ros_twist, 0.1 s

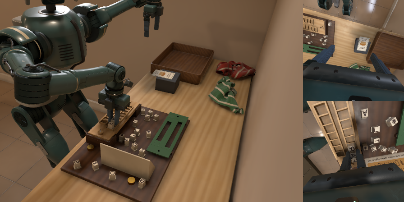R 377 -130 93, -2 -4 -100, 100 0 -2, 17. L 356 278 335, 0 0 -100, 0 100 0, 110. Base. Camera 782 -811 715, -29 78 -55, 92 38 6

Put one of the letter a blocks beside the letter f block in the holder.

right_twist: {linear: {x: -0.003, y: -0.004, z: -0.024}, angular: {x: 0.14, y: -0.13, z: -0.01}}
right_gripper: {position: 0.000}
left_twist: {linear: {x: 0.000, y: 0.000, z: 0.000}, angular: {x: 0.00, y: 0.00, z: 0.00}}
left_gripper: {position: 0.110}
cmd_vel: {linear: {x: 0.000, y: 0.000}, angular: {z: 0.00}}
